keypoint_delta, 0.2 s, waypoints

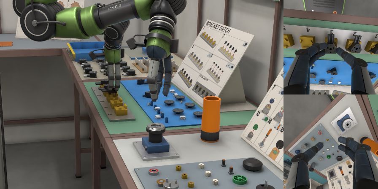R 46 318 1118, 0 100 0, 32 0 95, 38, tips 0 -28 145, 12 27 147, -12 27 147. L -98 445 1638, 0 100 0, -24 0 97, 24, tips 0 22 146, 12 -17 146, -12 -21 147. Base. Camera 1311, 0 28 96, 100 -2 0

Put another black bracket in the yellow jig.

R500500500498499496501500505t500500500i500500500m500500500 L500505500504500486494500515t500492498i500505499m500509498 B500500500
